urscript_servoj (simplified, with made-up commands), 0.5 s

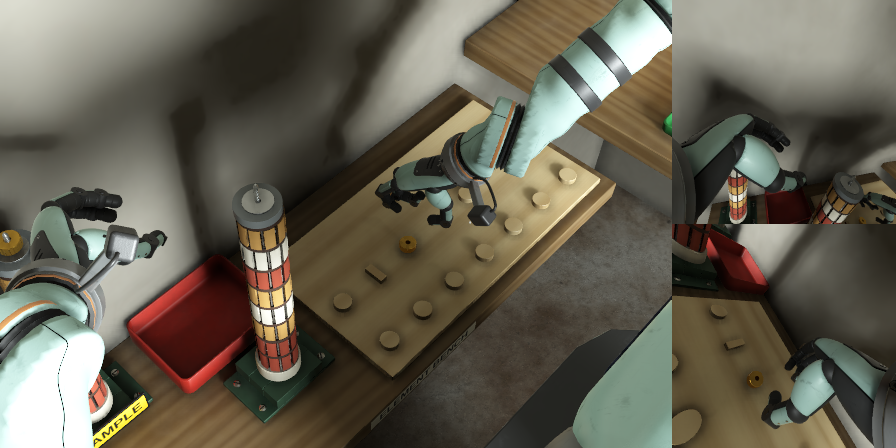R joints 66 59 -97 106 30 -45 95, 467 -189 52, 0 0 -100, 94 34 0, 22, tips 14 15 91, 14 63 92, 6 37 62. L joints 27 45 4 126 91 -86 91, 469 181 381, 8 -81 -57, -100 -9 -1, 40, tips 13 -13 104, 18 -65 105, 4 -66 105. Torso joints 266. Base. Camera 32 378 949, 44 -43 -79, -71 -70 -2
right: servoj([1.1443, 1.0284, -1.7001, 1.8478, 0.5296, -0.7860, 1.6551])
right: rq_move(186)
right: set_thumb([0.014, 0.015, 0.091])
right: set_index([0.014, 0.063, 0.092])
right: set_middle([0.006, 0.037, 0.062])
left: servoj([0.4779, 0.7783, 0.0762, 2.2052, 1.5920, -1.4939, 1.5855])
left: rq_move(130)
left: set_thumb([0.013, -0.013, 0.104])
left: set_index([0.018, -0.065, 0.105])
left: set_middle([0.004, -0.066, 0.105])
set_torso([0.266])
set_base([0.000, 0.000, 0.0000])

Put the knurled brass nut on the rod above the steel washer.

right: servoj([1.1157, 0.9844, -1.6880, 1.8192, 0.5089, -0.8050, 1.6720])
right: rq_move(185)
right: set_thumb([0.014, 0.016, 0.091])
right: set_index([0.013, 0.063, 0.092])
left: rq_move(128)
left: set_thumb([0.012, -0.013, 0.104])
